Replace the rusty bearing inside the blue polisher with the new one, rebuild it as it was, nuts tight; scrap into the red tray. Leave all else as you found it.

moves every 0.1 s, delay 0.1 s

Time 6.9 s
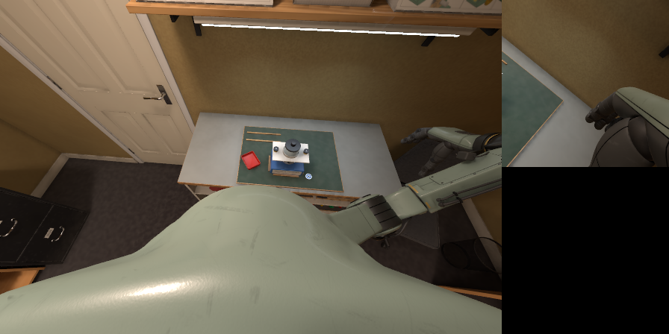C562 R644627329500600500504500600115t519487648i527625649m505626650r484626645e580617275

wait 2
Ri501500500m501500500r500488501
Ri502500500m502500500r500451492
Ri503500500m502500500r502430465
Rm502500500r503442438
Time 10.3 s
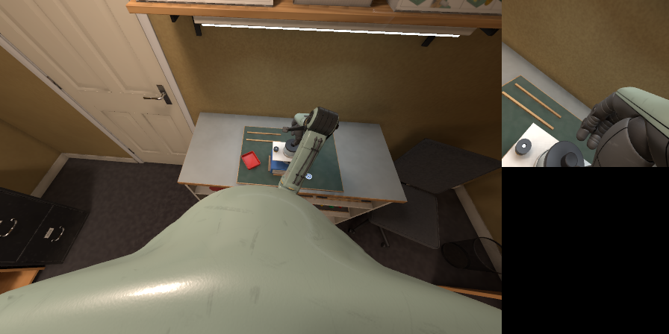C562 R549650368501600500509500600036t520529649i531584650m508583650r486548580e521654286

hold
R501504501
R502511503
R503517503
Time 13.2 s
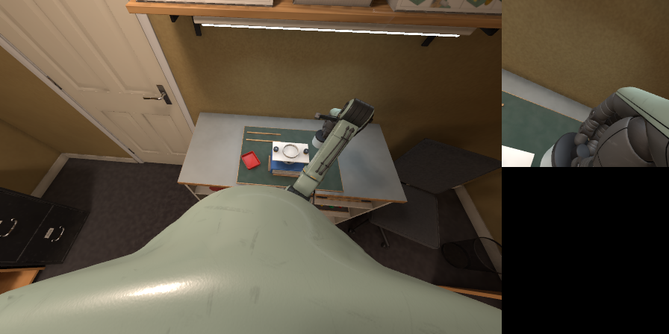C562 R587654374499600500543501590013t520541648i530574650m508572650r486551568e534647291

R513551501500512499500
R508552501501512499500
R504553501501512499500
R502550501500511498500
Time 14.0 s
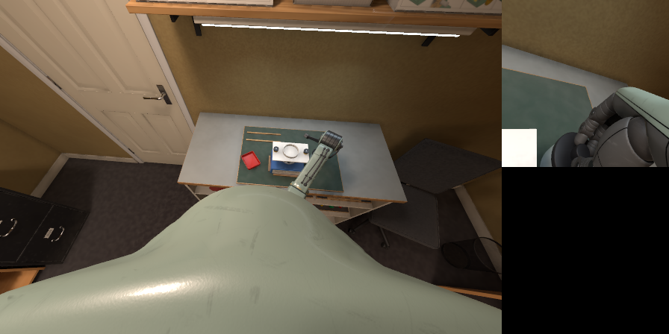C562 R593694375499600500568501573013t520541648i530574650m508572650r486551568e526654282

R499505499500501500500t501500500i500501500m500500501r500499500
R500501500t500499500m500501500r500499500
Ri500501500
Rt500500499i500501500m500501500
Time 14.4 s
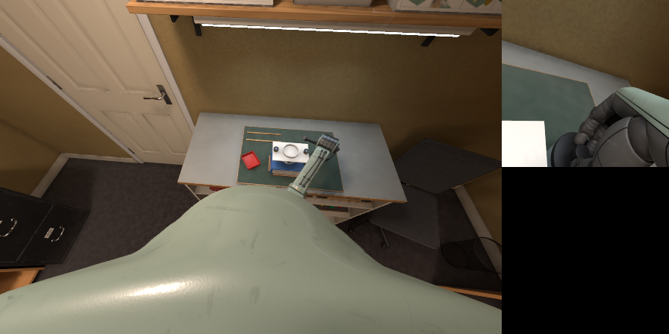C562 R593696375500600500569500572017t520538649i531576650m508573650r486550568e525654283

Ri500502500m500502500
Rt500496500i500505500m500507500r500500501
Rt499491500i500507500m500509500r500499506
Ri500505500r500498509
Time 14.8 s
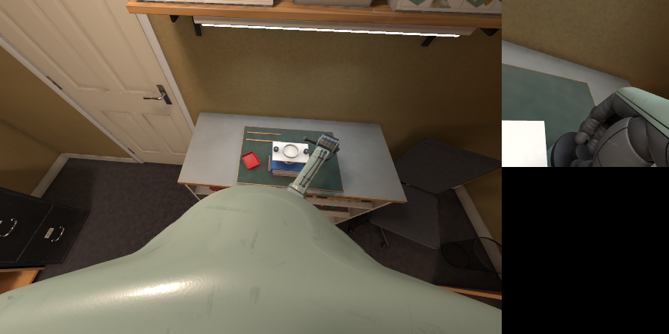C562 R593696375500600500569500572024t520536648i531580650m508578650r486550568e525654282

R500498500t500496500i500502500
R500491500r500500506e500491499
R500483500e499482499
R500478500r500500502e500478499
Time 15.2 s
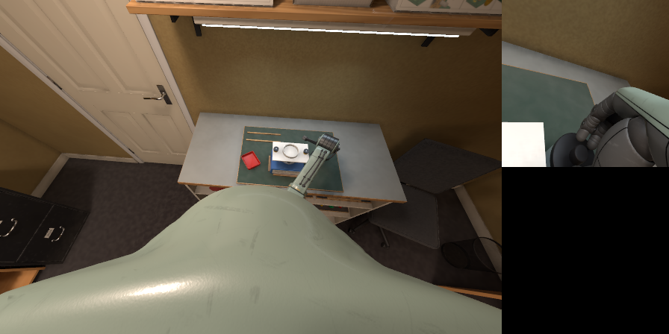C562 R593696375500600500569500572034t520529648i531583650m508583650r487549578e525653282

R499480499r500500501e499479499
R499484500e499483499
R500493500
hold
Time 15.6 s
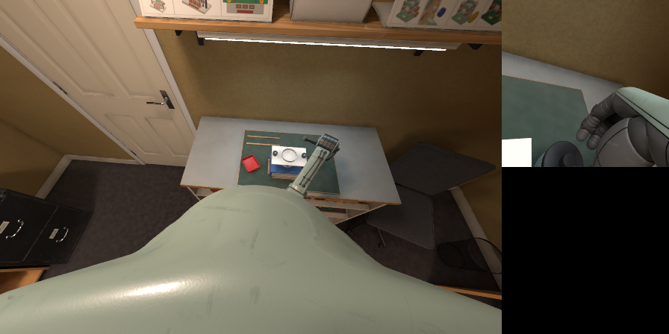C562 R593696375500600500569500572034t520530648i531583650m508583650r487549579e525654283

hold
hold
hold
R499490500500502500500t500499500m500499500
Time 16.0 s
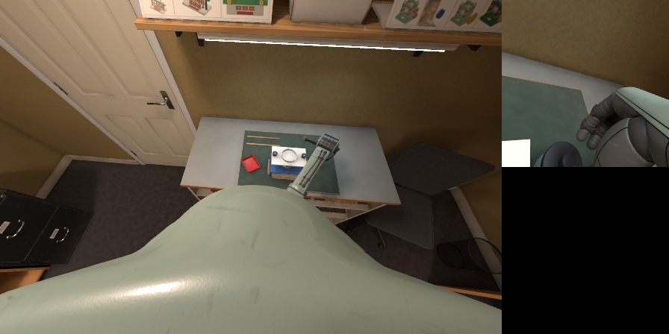C562 R593696375500600500569500572034t520530648i531583650m508583650r487549579e525654282

R497479500500505500500t500505500i500497500m500497499r500500499
R492467500500508500500t500500501i500499500m500499500r500499500
R484460499500510500500t500504499i500498499m500497499
R473462498500512500500t500499500i501500500m501500500r500500501
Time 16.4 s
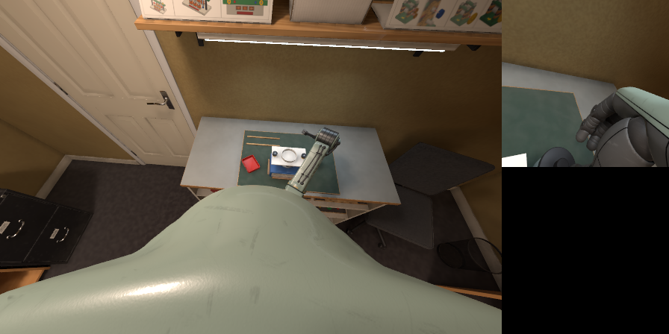C562 R589683375500600501577500564030t520532649i531581650m508581650r487548579e524654284

R462470497499513500500i500500501
R453481497499513500500i500500501
R447490496499513500500m500501500
R444497496499513501500
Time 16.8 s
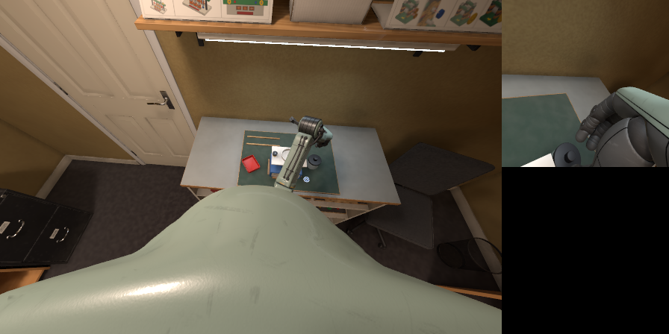C562 R570673374501600501588499548030t520531648i531581650m509581650r487548580e515656285

R444499496499513501500
R444501496499514501500
R445503496499514500500
R447506496499512500500
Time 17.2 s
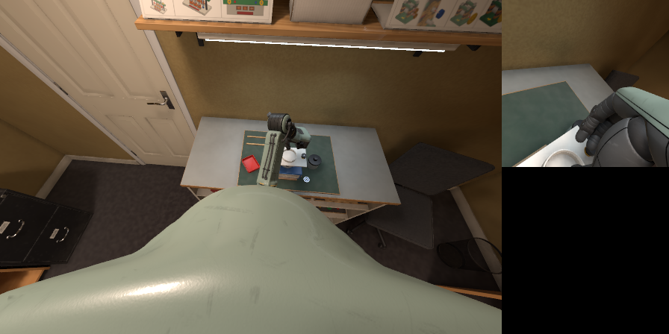C562 R546673372501600501596499528031t520531649i531581650m508581650r487548580e505657284

R452510497499511501500
R467514498499509501500
R483515498499506501500
R494510499500503501500
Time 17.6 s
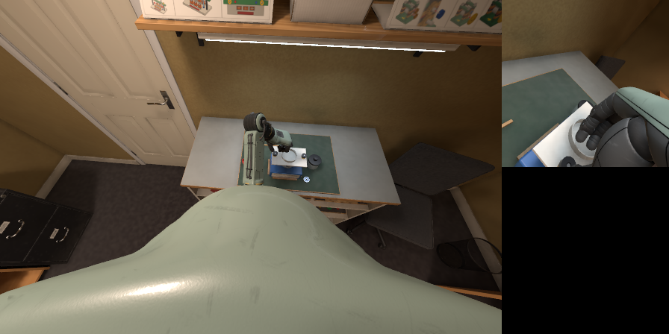C562 R532678371501600500599499515031t520531649i531581650m508581650r487548580e500657284

hold
hold
R499500500
hold
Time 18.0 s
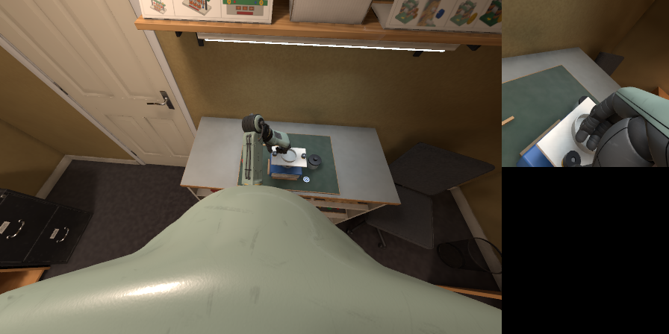C562 R531679371500600501599499514031t520531649i531581650m508581650r487548580e499657284

hold
R500508500
R499515500t500501500i500496499m500499500
R499515500t500505500i500493499m500495500
